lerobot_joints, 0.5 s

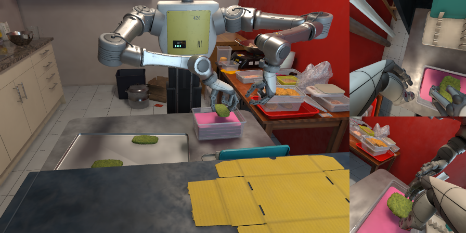R joints 77 33 -87 119 63 -41 17, 467 124 121, 0 2 -100, -2 100 2, 56, tips 12 12 134, 25 84 135, 7 84 135, -11 45 62. L joints 59 76 -63 131 94 -82 119, 462 245 163, -47 -54 -69, -39 -58 72, 16, tips 16 -35 135, 26 -67 135, 7 -67 136, -11 -44 71. Torso joints 841. Base. Camera 1420 -132 614, -87 4 -48, 5 100 -1
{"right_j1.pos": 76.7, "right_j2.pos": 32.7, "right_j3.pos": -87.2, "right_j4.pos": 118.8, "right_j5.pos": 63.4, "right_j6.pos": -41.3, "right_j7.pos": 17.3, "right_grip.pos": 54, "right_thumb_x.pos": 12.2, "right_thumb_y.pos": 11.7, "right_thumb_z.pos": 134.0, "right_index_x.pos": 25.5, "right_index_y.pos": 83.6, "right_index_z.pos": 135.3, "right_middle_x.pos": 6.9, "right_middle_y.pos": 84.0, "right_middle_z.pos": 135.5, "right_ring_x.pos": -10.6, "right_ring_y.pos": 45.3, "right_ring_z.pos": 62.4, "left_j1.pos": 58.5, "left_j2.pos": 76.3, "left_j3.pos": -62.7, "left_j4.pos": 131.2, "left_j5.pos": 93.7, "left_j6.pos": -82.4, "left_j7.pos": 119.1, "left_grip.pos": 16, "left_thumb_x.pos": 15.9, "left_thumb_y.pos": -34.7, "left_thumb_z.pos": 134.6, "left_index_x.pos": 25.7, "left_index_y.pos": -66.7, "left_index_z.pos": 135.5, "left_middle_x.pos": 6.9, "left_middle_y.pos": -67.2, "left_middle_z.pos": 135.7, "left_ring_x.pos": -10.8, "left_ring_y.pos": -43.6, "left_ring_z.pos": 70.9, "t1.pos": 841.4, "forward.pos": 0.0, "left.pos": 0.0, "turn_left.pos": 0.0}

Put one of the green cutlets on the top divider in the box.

{"right_j1.pos": 77.8, "right_j2.pos": 31.8, "right_j3.pos": -87.5, "right_j4.pos": 118.0, "right_j5.pos": 65.9, "right_j6.pos": -40.6, "right_j7.pos": 14.7, "right_grip.pos": 40, "right_thumb_x.pos": 11.2, "right_thumb_y.pos": 19.8, "right_thumb_z.pos": 134.0, "right_index_x.pos": 25.7, "right_index_y.pos": 80.0, "right_index_z.pos": 134.5, "right_middle_x.pos": 6.6, "right_middle_y.pos": 80.6, "right_middle_z.pos": 134.5, "right_ring_x.pos": -10.6, "right_ring_y.pos": 44.9, "right_ring_z.pos": 62.7, "left_j1.pos": 58.5, "left_j2.pos": 76.3, "left_j3.pos": -62.8, "left_j4.pos": 131.2, "left_j5.pos": 93.6, "left_j6.pos": -82.4, "left_j7.pos": 119.1, "left_grip.pos": 16, "left_thumb_x.pos": 16.3, "left_thumb_y.pos": -34.7, "left_thumb_z.pos": 134.7, "left_index_x.pos": 25.6, "left_index_y.pos": -66.8, "left_index_z.pos": 135.5, "left_middle_x.pos": 7.5, "left_middle_y.pos": -67.3, "left_middle_z.pos": 135.7, "left_ring_x.pos": -10.8, "left_ring_y.pos": -43.6, "left_ring_z.pos": 70.7, "t1.pos": 841.5, "forward.pos": -0.1, "left.pos": -0.2, "turn_left.pos": 0.0}
